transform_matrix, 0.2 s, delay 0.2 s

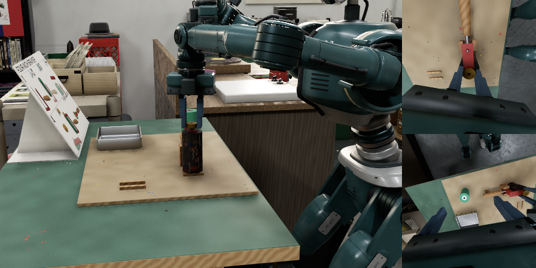R 381 -168 291, 0 0 -100, 0 100 0, 110. L 455 69 138, 0 -1 -100, -96 28 0, 27. Base. Camera 606 1238 427, -14 -96 -26, -99 15 -1
right matrix: -1.000 0.000 0.000 0.381 0.000 1.000 0.000 -0.168 0.000 0.000 -1.000 0.291; gripper: 0.110
left matrix: -0.282 -0.959 0.001 0.455 -0.959 0.282 -0.008 0.069 0.008 -0.003 -1.000 0.138; gripper: 0.027
base: 0.000 0.000 0.000

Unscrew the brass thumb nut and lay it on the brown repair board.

left matrix: 0.555 -0.832 -0.009 0.454 -0.832 -0.555 -0.004 0.068 -0.002 0.009 -1.000 0.138; gripper: 0.016
